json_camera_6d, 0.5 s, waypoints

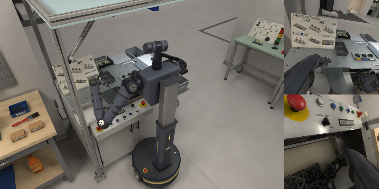R -135 -22 1958, -17 45 88, -44 76 -48, 16, tips 15 24 124, 15 68 125, 7 44 68, -10 40 61, -21 39 55. L -324 -89 1671, 55 26 79, 70 37 -61, 96, tips 15 12 123, 21 -106 124, 4 -106 125, -13 -107 122, -28 -104 102. Base. Camera 1350, -2 -77 -64
{"right": {"position": [-0.135, -0.022, 1.958], "rotation": [0.884, 0.462, -0.067, -0.435, 0.764, -0.476], "gripper": 0.016, "thumb": [0.015, 0.024, 0.124], "index": [0.015, 0.068, 0.125], "middle": [0.007, 0.044, 0.068], "ring": [-0.010, 0.040, 0.061], "little": [-0.021, 0.039, 0.055]}, "left": {"position": [-0.324, -0.089, 1.671], "rotation": [0.452, -0.892, -0.026, 0.699, 0.372, -0.610], "gripper": 0.096, "thumb": [0.015, 0.012, 0.123], "index": [0.021, -0.106, 0.124], "middle": [0.004, -0.106, 0.125], "ring": [-0.013, -0.107, 0.122], "little": [-0.028, -0.104, 0.102]}, "base": [0.000, 0.000, 0.000]}

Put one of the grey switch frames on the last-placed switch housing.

{"right": {"position": [-0.145, -0.086, 1.945], "rotation": [0.830, 0.542, -0.135, -0.533, 0.696, -0.481], "gripper": 0.003, "thumb": [0.016, 0.041, 0.120], "index": [0.017, 0.051, 0.121], "middle": [0.007, 0.044, 0.064], "ring": [-0.010, 0.041, 0.057], "little": [-0.021, 0.040, 0.052]}, "left": {"position": [-0.325, -0.090, 1.671], "rotation": [0.454, -0.890, -0.029, 0.695, 0.374, -0.614], "gripper": 0.096, "thumb": [0.015, 0.012, 0.123], "index": [0.021, -0.106, 0.124], "middle": [0.004, -0.106, 0.125], "ring": [-0.013, -0.107, 0.122], "little": [-0.028, -0.104, 0.102]}, "base": [0.000, 0.000, -0.001]}
